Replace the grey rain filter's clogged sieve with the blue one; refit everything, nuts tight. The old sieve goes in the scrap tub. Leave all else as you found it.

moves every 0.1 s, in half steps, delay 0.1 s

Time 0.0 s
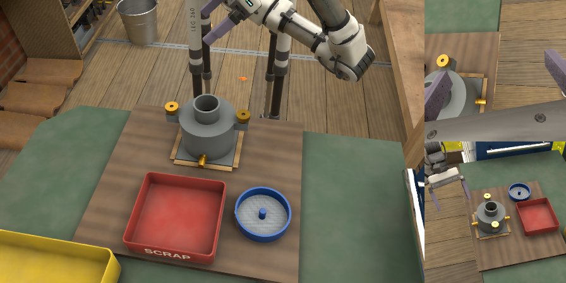C550 R495607425426567493493504600110e588643439

hold
R501500497500496500500
R500500491502490499500
R500498485502482499500
R499498478502472499500
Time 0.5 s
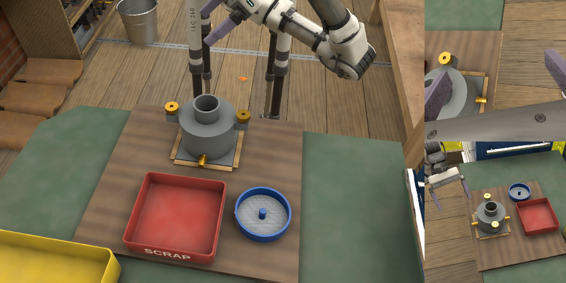C550 R495607425426567490490503599110e588642439

R501498473503466497500
R502498471503464497500
R501498469504464498500
R502500471504464498500
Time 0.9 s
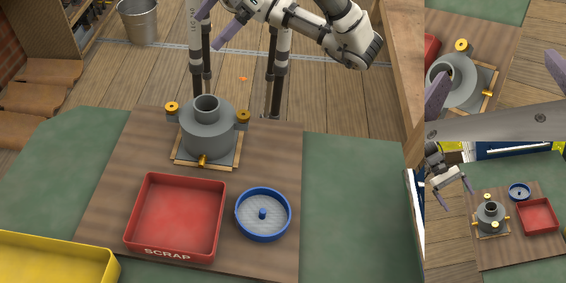C550 R495606419431568475467502595110e592636442

R502498471504462498500
R503498472504462498500
R503498472503462497500
R505498472503464497500
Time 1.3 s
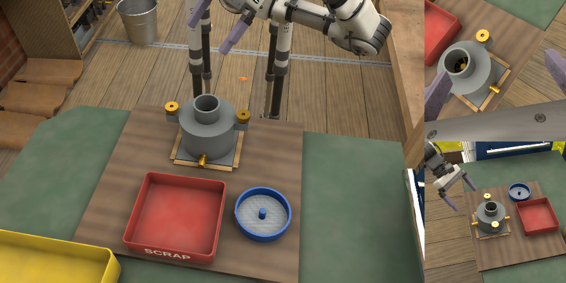C550 R496606412443571458440499580110e595627444

R505498472504464498500
R505498472504462498500
R503498472503462497500
R503498472503464497500
